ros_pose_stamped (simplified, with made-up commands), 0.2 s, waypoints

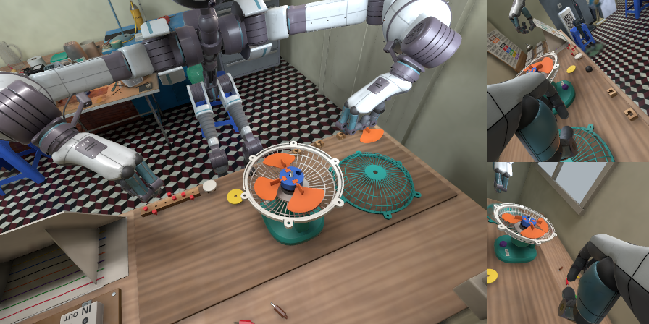R 776 -321 1060, 12 12 -98, 70 69 17, 4, tips 25 41 133, 27 76 135, 9 54 93. L 738 247 966, 2 -3 -100, -2 100 -3, 6, tips 24 -39 133, 26 -77 135, 8 -54 93. Base. Camera 1143 -180 1454, -67 14 -73, 35 93 -13
right_pose: {position: {x: 0.7761, y: -0.3206, z: 1.0603}, orientation: {x: 0.387, y: 0.918, z: 0.081, w: 0.032}}
right_gripper: {position: 0.0038}
right_thumb: {thumb_x: 0.0245, thumb_y: 0.0408, thumb_z: 0.1331}
right_index: {index_x: 0.0266, index_y: 0.0758, index_z: 0.1351}
right_middle: {middle_x: 0.0086, middle_y: 0.0541, middle_z: 0.0929}
left_pose: {position: {x: 0.7381, y: 0.2472, z: 0.9658}, orientation: {x: -0.008, y: 1.000, z: -0.016, w: 0.008}}
left_gripper: {position: 0.0055}
left_thumb: {thumb_x: 0.0241, thumb_y: -0.0395, thumb_z: 0.1334}
left_index: {index_x: 0.0265, index_y: -0.0769, index_z: 0.1354}
left_middle: {middle_x: 0.0081, middle_y: -0.0539, middle_z: 0.0927}
base: {forward: 0.0000, left: 0.0000, turn_left: 0.000}

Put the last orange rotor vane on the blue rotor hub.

right_pose: {position: {x: 0.7760, y: -0.3207, z: 1.0606}, orientation: {x: 0.387, y: 0.918, z: 0.081, w: 0.032}}
right_gripper: {position: 0.0039}
right_thumb: {thumb_x: 0.0245, thumb_y: 0.0405, thumb_z: 0.1330}
right_index: {index_x: 0.0266, index_y: 0.0757, index_z: 0.1351}
right_middle: {middle_x: 0.0086, middle_y: 0.0541, middle_z: 0.0932}
left_pose: {position: {x: 0.7114, y: 0.2900, z: 0.9438}, orientation: {x: -0.004, y: 1.000, z: -0.011, w: 0.005}}
left_gripper: {position: 0.0056}
left_thumb: {thumb_x: 0.0242, thumb_y: -0.0394, thumb_z: 0.1333}
left_index: {index_x: 0.0263, index_y: -0.0761, index_z: 0.1354}
left_middle: {middle_x: 0.0080, middle_y: -0.0539, middle_z: 0.0928}
base: {forward: 0.0000, left: 0.0001, turn_left: 0.000}
